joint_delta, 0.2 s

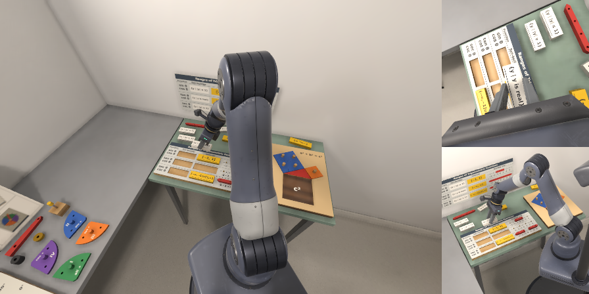R joints 14 40 92 33 44 96, 544 -32 103, 24 33 -91, 74 -67 -5, 33. Torso joints 497. Base. Camera 11 120 719, 59 -28 -76, -42 -91 0

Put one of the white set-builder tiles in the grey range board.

R434491514499487551467 B500500500
